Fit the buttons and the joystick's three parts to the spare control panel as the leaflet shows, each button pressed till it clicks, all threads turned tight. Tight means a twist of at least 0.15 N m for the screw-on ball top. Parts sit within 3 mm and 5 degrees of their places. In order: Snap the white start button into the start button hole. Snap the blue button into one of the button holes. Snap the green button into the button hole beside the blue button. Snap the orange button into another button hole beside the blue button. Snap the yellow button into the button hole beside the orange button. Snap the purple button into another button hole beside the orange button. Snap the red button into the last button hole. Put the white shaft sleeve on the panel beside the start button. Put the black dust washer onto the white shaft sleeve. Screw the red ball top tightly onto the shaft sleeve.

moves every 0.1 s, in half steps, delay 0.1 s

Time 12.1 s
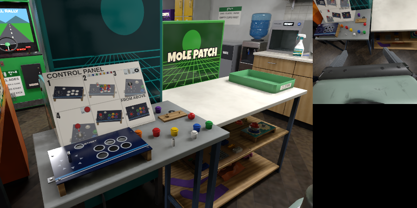C522 R618530399447569549574510567110e579491314

hold
B500505500
B500516500
B500526500
B500526500
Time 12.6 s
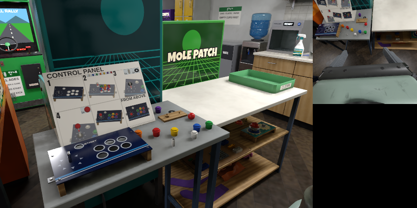C522 R614530397446569549574510567110e576491312

B500515500
hold
hold
hold
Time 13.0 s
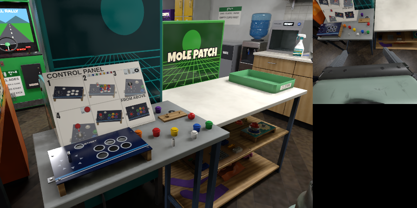C522 R610530393447569549574510567110e570491308

hold
hold
R494504501500490500500
R486508503499476498496
R475516505498456497500
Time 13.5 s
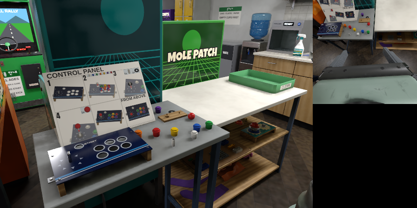C522 R609531394445569547572510569110e571490309

R464522505497438495496
R460526507499426494500
R460528507499418494497
R460530507499416494500
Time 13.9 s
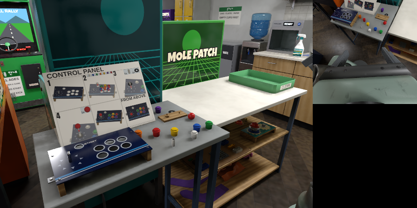C522 R602535395433572519536509593102e582487315

R461530508501418495496
R463528507503418494500
R467528507503418494496
R469530511504418495500
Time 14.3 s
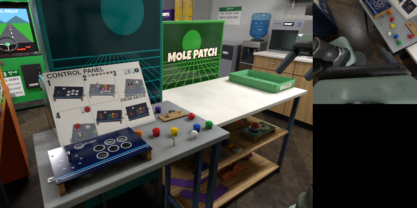C522 R593542396438575477473508596095e592485328

R470530512504418495497
R470528512505418497500
R471528514505418497496
R473530518508418498500
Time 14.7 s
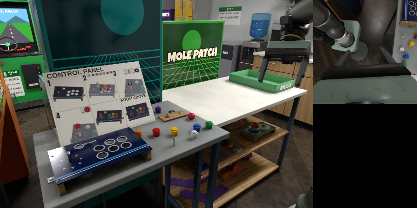C522 R587548399466578448421507561088e596486341

R472530520509418500496
R472528520507418501500
R472528523507418501497e494506531
R471528526506420503500
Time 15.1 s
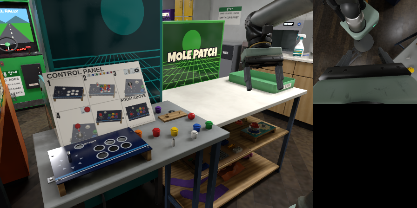C522 R580555404508582443400506494077e594488352

R472528527506420503496
R467530528506418503500
R467530528505418504497
R468528529504418507500
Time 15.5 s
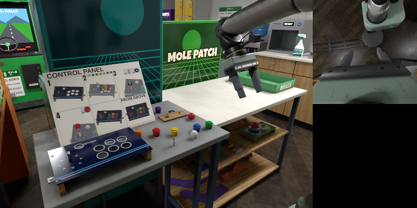C522 R574561409534584458418505443073e592489355

R465528531504418507496
R462528531502418508500
R461528532501416506496
R461528532501416506500
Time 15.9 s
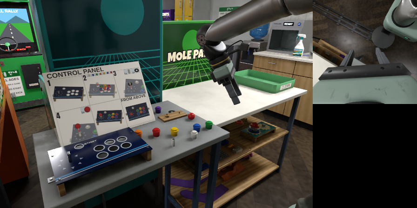C522 R566567416547587487468503405066e589489354

R457528529499418507497
R457528529498418508500
R457528529497418506496
R458528526497418506500
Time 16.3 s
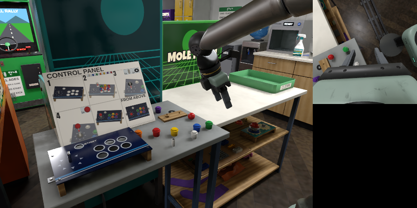C522 R557574423542589516531502405059e588488351

R459528525494418506496
R462526522493418504500
R461524520493418504497e512498493
R465522515495418503500e514500497
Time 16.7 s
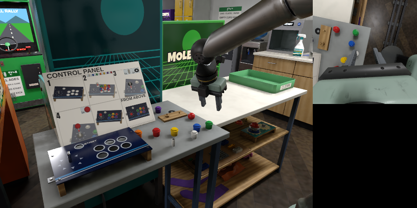C522 R547580428523592533581500442051e588487348

R469522515495422503500
R470524512494436501500
R472526511496454500500
R475538512498476501500
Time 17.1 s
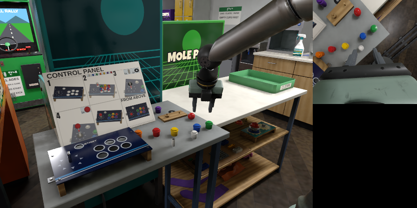C522 R540585432502593535600500495048e591488350

R477548513500494500497
R486544508500500500497
R495530503
R502516499
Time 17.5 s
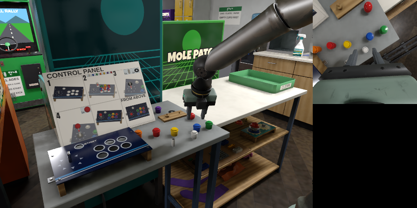C522 R535594434498594535600500506045e592491361

R500510500
hold
R500502500
hold
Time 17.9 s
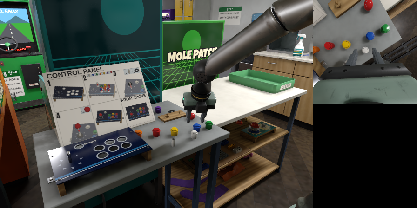C522 R535597434498594535600500506045e591491362

hold
hold
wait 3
R500510500500500500497
R501524502500500500491
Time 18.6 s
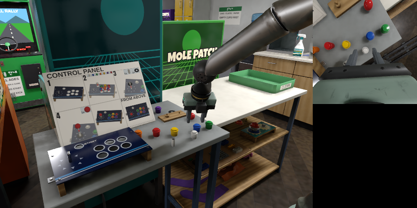C522 R535597434498594535600500506045e591491362

R499540503
R501548502
R501542502
R501528502
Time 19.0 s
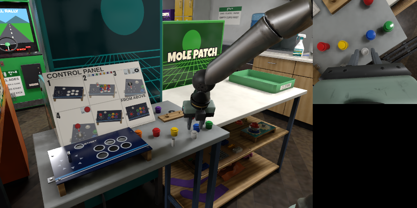C522 R536606434498594535600500506036e590494368

R500512500
hold
R500500500
R500500500500500500464
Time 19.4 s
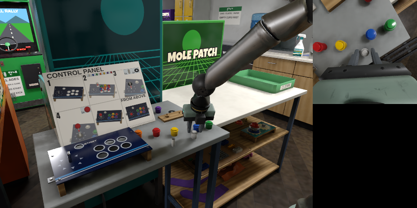C522 R536608435498594535600500506036e589495370

R500500500
hold
hold
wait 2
R500488500
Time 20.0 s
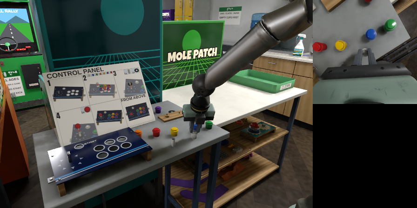C522 R536608435498594535600500506017e589495370

R497472499
R489448497
R475430493
R449432483500492500500
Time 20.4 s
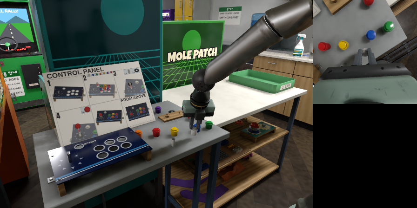C522 R534602434498594535600500506017e590493366

R424444476500486500500
R409464474500482500500
R403482470500480500500
R397494469500480500500
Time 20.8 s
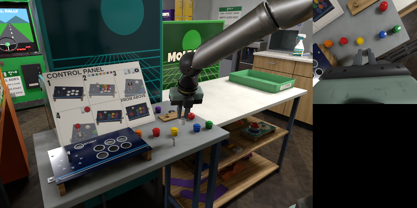C522 R520590430495594535599500515017e588492363

R397496469501482502500
R400496470501482502500
R402496469500482500500e457528541
R399498468500482500500
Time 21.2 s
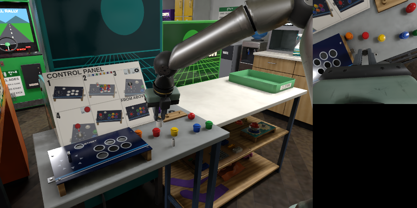C522 R497588423490594534596500529017e579496371

R400498470500482500500
R399498468501482502500
R399498468501484502500
R400498470500482500500
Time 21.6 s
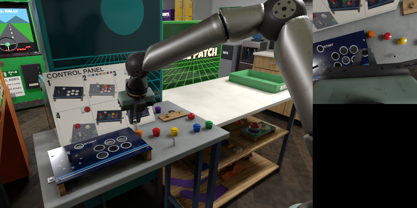C522 R475588415486594532591500542017e567504378

R400498470500482500500
R400496470501482502500
R401498467501482502500
R404502469501480502500
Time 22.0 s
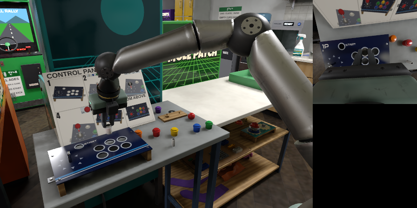C522 R452587409482594530584499554017e551513381

R411506473501478502500
R429512476500486500500
R449520483
R474524492
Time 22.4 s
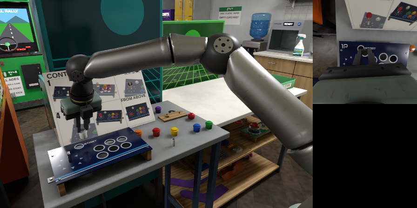C522 R433589402478594527576499565017e536524379

R493522499499500503500
R500516500
R500510500
R500506500
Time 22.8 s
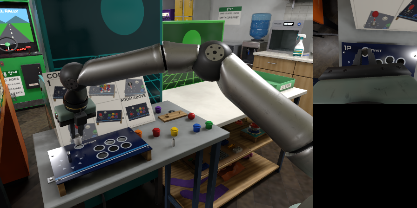C522 R430593401477594526576500565017e533527379

hold
hold
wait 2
R500504500
R501510502
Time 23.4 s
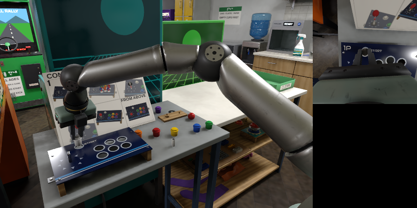C522 R430594401477594526576500565017e533527379

R501514502
R501514502e499508507
R500516500e499508507
R500520500e499506505
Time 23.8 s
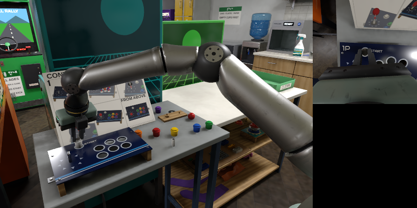C522 R430597402477594526576500565017e533529381

R500522500e498506504
R501522502e498506504
R500518500e498506504
R500512500
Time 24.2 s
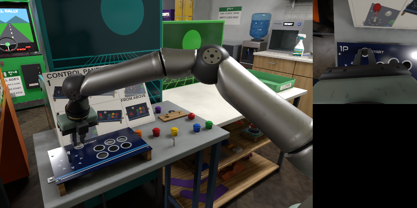C522 R430601402477594526576500565017e532530381

R500516500
R500518500
hold
R501516502
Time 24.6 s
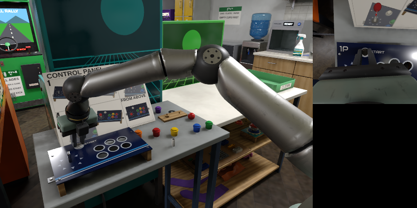C522 R430601402476593527576500565017e532530381

R501506502
R501498502
R501496502
hold
hold
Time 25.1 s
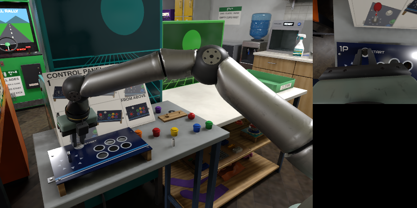C522 R430601402477594526576500565017e532530381

R500494500500500500511
hold
R502496499
hold
R503496501
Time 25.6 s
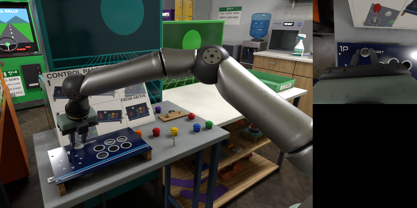C522 R430601402477594526576500565028e532529381

R506484503
R525474511500504500500
R554474522500508500500
R579478533500514500503
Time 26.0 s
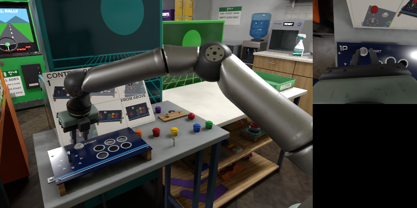C522 R434597403478594527577500563028e538524382

R592486540500520500500
R597494541500522500500
R599498540500520500500e571456503
R600498542500520500500e570462502
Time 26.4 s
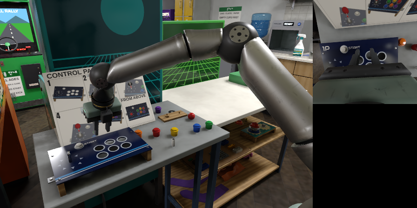C522 R454594412481593530586500552031e554513383

R600498542499520498500
R597498541499518498503
R598498543500518500500
R600498542502520499503
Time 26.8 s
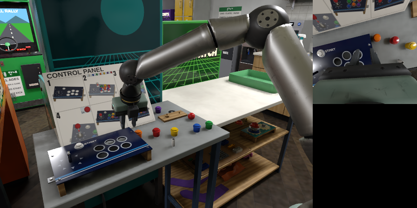C522 R474594420485593532592500540032e565507382

R599498540501520497500
R597498541499518498500
R600498542500518500500
R599498540500520500500
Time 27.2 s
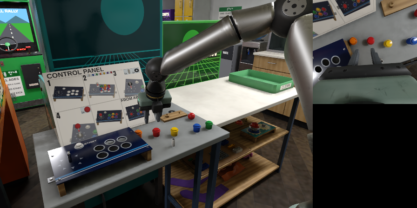C522 R496593430491593535596500526035e577500377

R599498540500520500500
R600500542500518500503e542486485
R599500540500520500500
R594504541499520498500
